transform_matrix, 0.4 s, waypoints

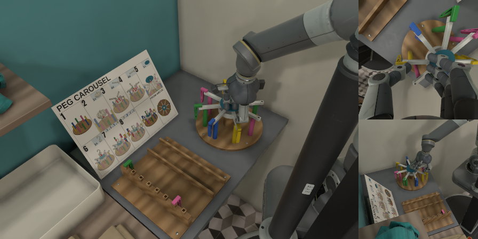R 353 294 148, 16 5 -99, 94 31 17, 37, tips 0 -29 175, 30 31 178, 0 31 178, -30 30 178. Base. Camera -388 292 847, 68 20 -71, 24 -97 -4
matrix: -0.318 0.935 0.157 0.353 0.948 0.313 0.054 0.294 0.002 0.166 -0.986 0.148; gripper: 0.037; thumb: 0.000 -0.029 0.175; index: 0.030 0.031 0.178; middle: 0.000 0.031 0.178; ring: -0.030 0.030 0.178
base: 0.000 0.000 0.000

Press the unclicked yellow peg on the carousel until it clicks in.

matrix: -0.433 0.886 0.165 0.343 0.901 0.429 0.061 0.298 -0.017 0.175 -0.984 0.174; gripper: 0.047; thumb: 0.000 -0.041 0.180; index: 0.030 0.030 0.178; middle: 0.000 0.030 0.178
